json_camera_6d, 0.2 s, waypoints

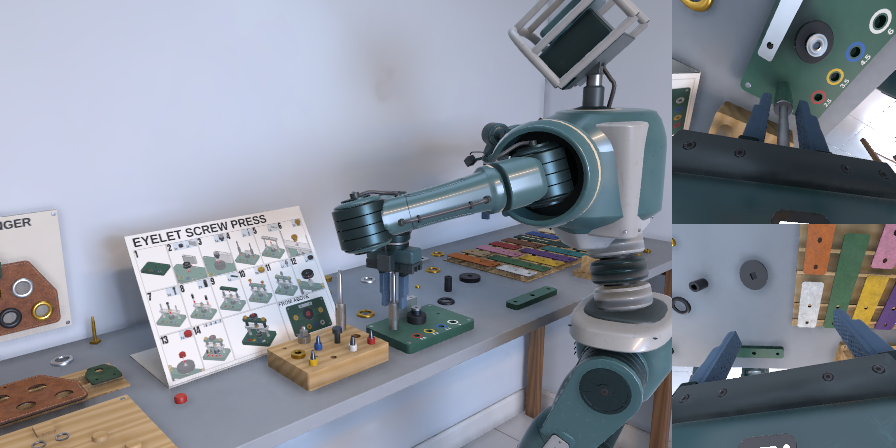R 436 -37 1677, 4 97 22, 59 -20 78, 110. L 125 166 1309, 2 98 21, 83 10 -55, 30. Base. Camera 540, -3 -97 -22
{"right": {"position": [0.436, -0.037, 1.677], "rotation": [-0.808, -0.099, 0.581, 0.588, -0.204, 0.783], "gripper": 0.110}, "left": {"position": [0.125, 0.166, 1.309], "rotation": [0.562, -0.185, 0.806, 0.827, 0.097, -0.554], "gripper": 0.030}, "base": [0.000, 0.000, 0.000]}

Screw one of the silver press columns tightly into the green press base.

{"right": {"position": [0.436, -0.037, 1.677], "rotation": [-0.808, -0.099, 0.581, 0.588, -0.203, 0.783], "gripper": 0.110}, "left": {"position": [0.125, 0.166, 1.310], "rotation": [0.557, -0.187, 0.809, 0.830, 0.096, -0.549], "gripper": 0.030}, "base": [0.000, 0.000, 0.000]}
